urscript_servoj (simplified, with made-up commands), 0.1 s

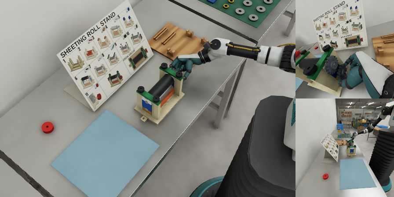R joints -1 37 81 92 -37 7, 470 -335 58, 27 80 -53, 93 -36 -6, 31, tips 12 13 124, 15 73 125, 6 45 62, -10 43 56, -22 41 51. Torso joints 451. Base. Camera 291 593 1233, 18 -54 -82, -95 -31 0
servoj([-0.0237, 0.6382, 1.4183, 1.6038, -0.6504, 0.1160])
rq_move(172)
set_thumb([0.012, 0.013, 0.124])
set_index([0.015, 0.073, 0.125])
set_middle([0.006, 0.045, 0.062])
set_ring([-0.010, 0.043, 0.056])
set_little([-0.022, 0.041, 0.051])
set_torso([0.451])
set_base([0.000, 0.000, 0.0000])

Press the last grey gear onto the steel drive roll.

servoj([-0.0256, 0.6285, 1.4303, 1.5825, -0.6464, 0.1330])
rq_move(212)
set_thumb([0.015, 0.034, 0.121])
set_index([0.017, 0.055, 0.121])
set_little([-0.021, 0.041, 0.052])
set_base([0.000, 0.000, -0.0002])
